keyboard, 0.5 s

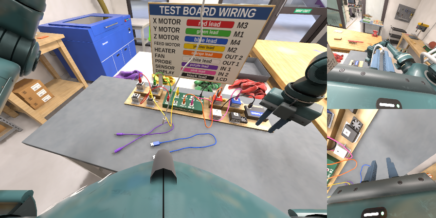R 353 322 223, -1 100 -2, 64 -1 -77, 28. L 62 -97 274, 92 18 -34, -35 0 -94, 11. Base. Head 0 47. Camera 465, 0 73 68, 100 0 0

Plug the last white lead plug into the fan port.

L> x11 B -24 -39 -12.6
